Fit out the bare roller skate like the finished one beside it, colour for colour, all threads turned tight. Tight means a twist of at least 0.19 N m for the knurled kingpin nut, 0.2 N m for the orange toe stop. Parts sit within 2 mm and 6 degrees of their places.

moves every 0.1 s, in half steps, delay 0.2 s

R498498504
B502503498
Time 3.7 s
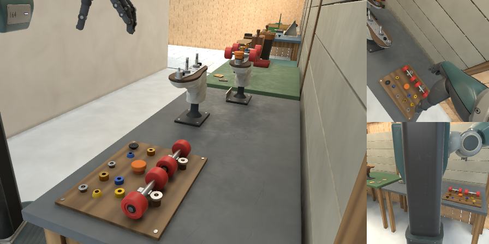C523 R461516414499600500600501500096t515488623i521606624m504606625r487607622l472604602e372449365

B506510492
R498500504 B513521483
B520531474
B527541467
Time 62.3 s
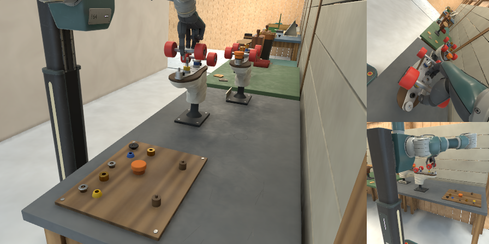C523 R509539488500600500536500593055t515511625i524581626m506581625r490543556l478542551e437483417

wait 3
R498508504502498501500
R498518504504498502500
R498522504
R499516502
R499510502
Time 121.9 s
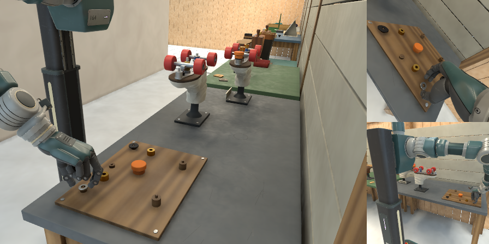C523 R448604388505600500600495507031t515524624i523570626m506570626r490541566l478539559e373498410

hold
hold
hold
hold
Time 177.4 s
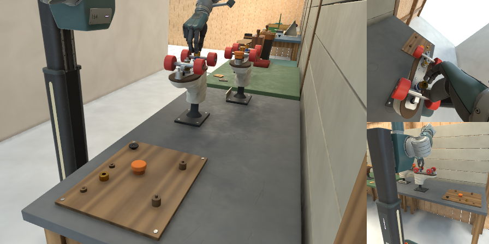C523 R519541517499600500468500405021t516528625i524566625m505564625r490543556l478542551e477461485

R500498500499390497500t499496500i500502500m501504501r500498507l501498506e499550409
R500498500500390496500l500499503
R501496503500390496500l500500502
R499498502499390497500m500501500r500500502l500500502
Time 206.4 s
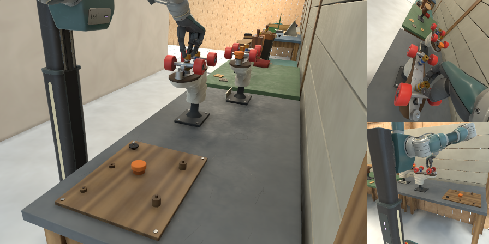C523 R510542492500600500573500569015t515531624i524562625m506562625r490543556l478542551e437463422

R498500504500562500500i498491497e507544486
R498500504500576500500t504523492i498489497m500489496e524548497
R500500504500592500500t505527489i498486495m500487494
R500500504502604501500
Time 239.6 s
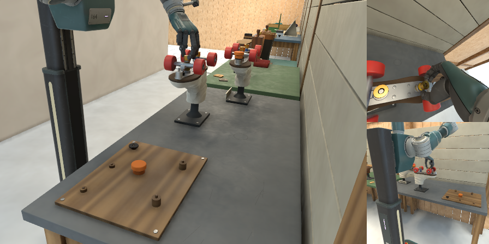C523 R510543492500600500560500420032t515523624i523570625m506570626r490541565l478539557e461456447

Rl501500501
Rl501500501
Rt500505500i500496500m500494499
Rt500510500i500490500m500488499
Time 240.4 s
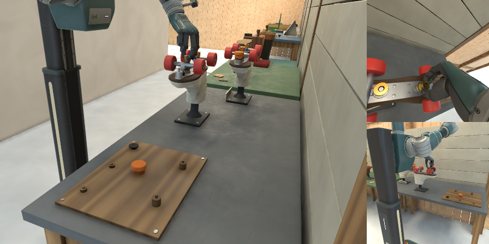C523 R510543491500600500560500420018t515529625i524562626m506562626r490540566l479539559e461456447

R499500502500514500500t505540479i497482492m499482490l501500497
R499498502500524500500t505537481r500500497
R500498500500528500500t506539480i497480492m499479490r500500497l501501498
R500498500500522500500l500500498
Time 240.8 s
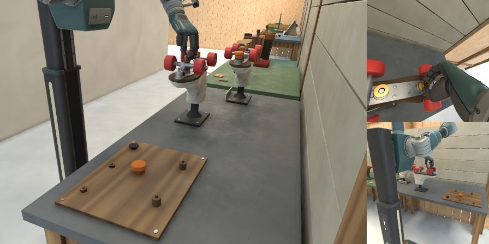C523 R510543492500600500553500415015t514532623i523562624m506563624r490540563l479539557e462457448

R498498499498524499500r500500497l500500498
R500498500498534499500i496480492m505487493l500500498e514502521
R500498500500540500500
R500498500500536500500r500501498l500501498
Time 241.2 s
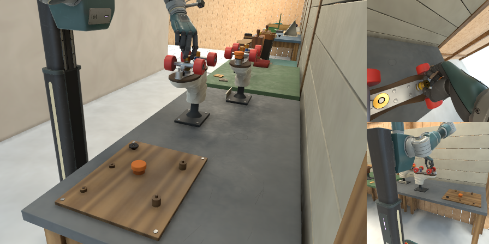C523 R510543492500600500536500407011t512533623i526562624m501557623r490540559l479540554e465457452

R503498499501524498500t508537480i493478491m502484492l500501498
hold
Rt510538480i493478490r499501499l500501499
hold
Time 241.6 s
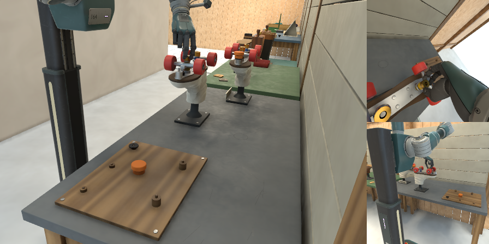C523 R510543492500600500520500402012t511534623i526562625m503559624r490541558l479541552e466458454

hold
R502498501500512500500t511538479m502485492r500501499
R502498501500522500500
R502498501500530500500
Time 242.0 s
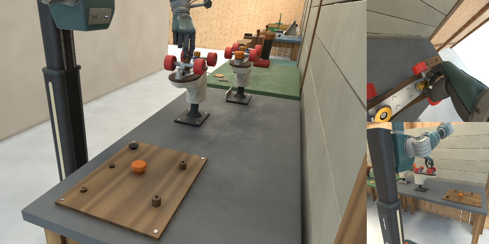C523 R510543492500600500517500402012t512533623i521564625m503558624r490542557l478541551e467459454

R502498501501534498500
R502498501501530498500e509504514
R502498501500524500500
hold
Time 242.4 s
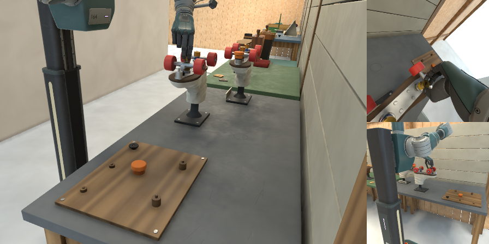C523 R510543492499600500497500400013t511533623i521563625m504558624r490542556l478541551e468460456

hold
R502498501499502497500t513539479r500501499
hold
hold
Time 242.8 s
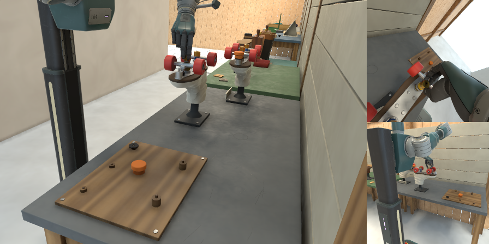C523 R510543492499600500492500400013t510533623i521563625m504558624r490542556l478541551e469460457

R502498501501512498500
R502498501501522498500
R502500501500532500500
R502500501500534500500
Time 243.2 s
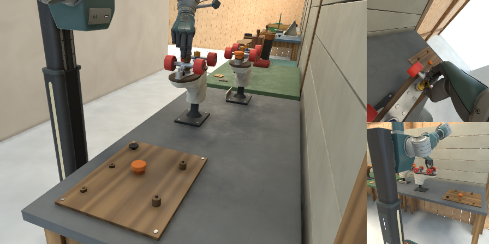C523 R510543492500600500485500401013t510533623i521563625m504558624r490543556l478541551e469461458

R502498501501530498500
R500498500501524498500t514539479m502485493
hold
hold
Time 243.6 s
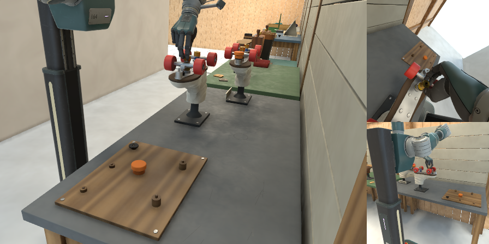C523 R510543492499600500467500406013t510533623i521563625m504559624r490543556l478541551e471462459

hold
hold
Rt510530487i500483494m498489495
Rt504511497i500494498m499496498
Rt500499500i500501500m500501500
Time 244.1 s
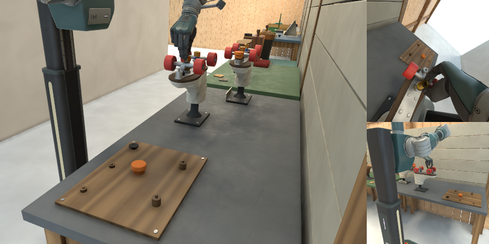C523 R509543492499600500465499406013t512533623i521563625m508559624r490543556l478541551e471463459

Ri499501500
Rt501499500i499502500m501502500
Rt502499500i499502500m501502500
Rt503494500i500506500m501507500r500499501l500499501
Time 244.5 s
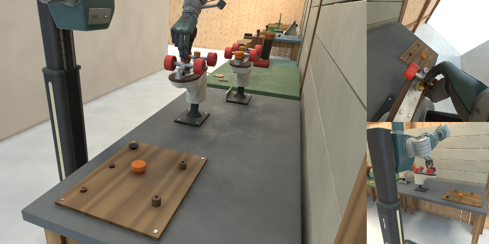C523 R510543492499600500465500407018t510530624i521565625m507561624r490543556l478541551e471463459

Rt504491500i501507500m500511500r500499502l500499504
Rt504492500i502505500m499511500r500498506l500499503
Rt502497500i501501500m499505500r500499504l501499506
Rt501501501i502499501m499500501r500497504
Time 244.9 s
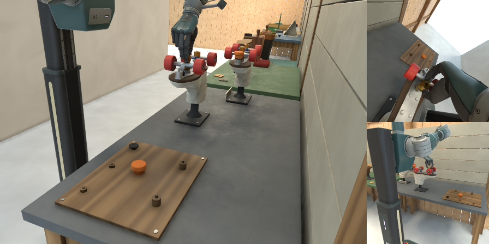C523 R510543491500600500464500407035t514522624i522572625m507571624r490542558l478540554e471463459

Rr500498503l501499504
Ri501499500r500499503l500500502
Rt500501500r500500502
R499498502l500500501
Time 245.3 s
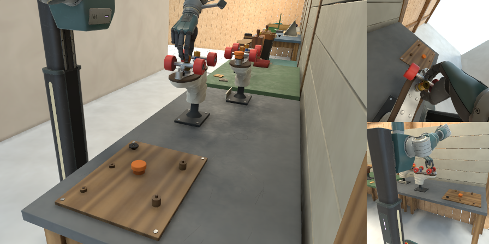C523 R510543492500600500464500407034t515522625i523571626m506571625r490539563l479539559e471463459

R498488504r500501502
R498478504
R498474504
R499478502
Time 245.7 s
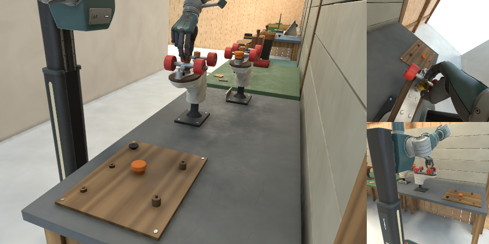C523 R510541492500600500464500407033t515523625i523571625m506571625r490540565l478539560e470462459

R499486502
hold
hold
hold
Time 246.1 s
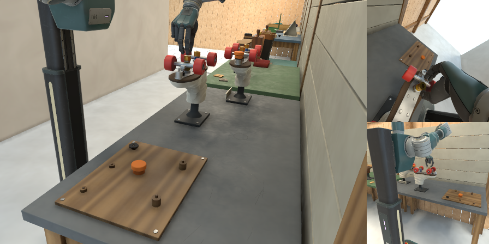C523 R510538492500600500464500407033t515523625i523571625m506571625r490540566l478539560e469460458

R490498493500490500500t500496500i500504500m500503500
R479496480500478500500
R463494462500464500500m500503500e465476454
R455498449498452499500e452474441
R445506437498442499500e438480424
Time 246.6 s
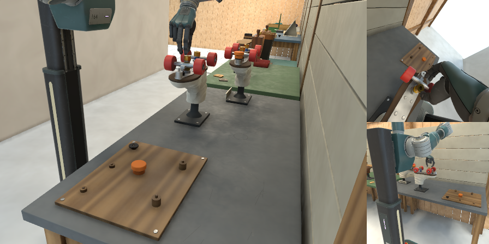C523 R507538488500600500477500403039t515520625i523574625m506574625r490540566l478539560e466458453

R441518432498436499500e429492412
R439532431498434499500e423504410
R441548432498436499500e422516413
R444564439497438501500e422546409
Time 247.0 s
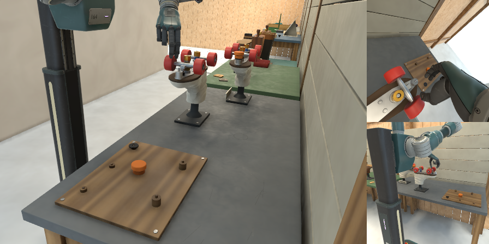C523 R495541474500600500520500402040t515519625i523575625m506575625r490540566l478539560e452455437

R447574442496442500500e416586401
R453584448496448498500e408616401
R456588450497454496500e396624415
R459590453497456496500e383618431
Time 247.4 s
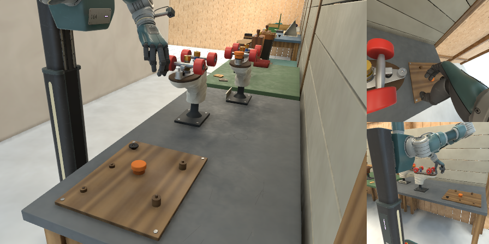C523 R484555462500600499558499418040t515519625i523575625m506575625r490540566l478539560e435470418

R459590453497456496500e367606448
R459590453497456496500
R459590453497456496500
R463586455497458496500
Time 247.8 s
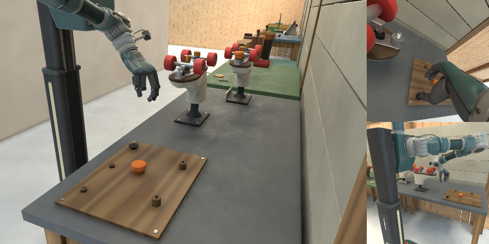C523 R476574452502600499580497440040t515519625i523575625m506575625r490540566l478539560e410490407

R467582460498464499500e391554501
R477568472498474499500e423550504
R485556481498486499500
R497536494499494497500
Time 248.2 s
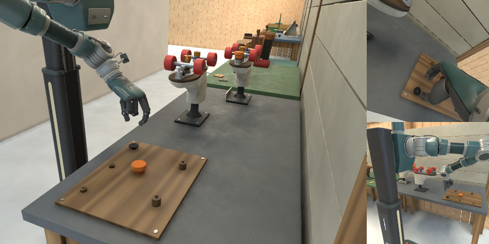C523 R468591444503600498593496463040t515519625i523575625m506575625r490540566l478539560e392499407

R502520501
hold
hold
hold
